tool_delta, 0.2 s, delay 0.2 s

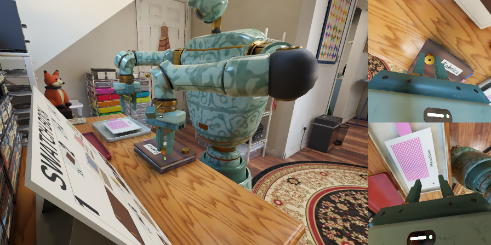R -256 207 844, 1 100 0, 79 0 61, 44. L -53 246 507, -2 100 -1, -85 -1 52, 24. Base. Camera 317, 1 31 95, 100 -2 0

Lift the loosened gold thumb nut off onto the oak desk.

R500500500 L504506500500500500476 B500500500
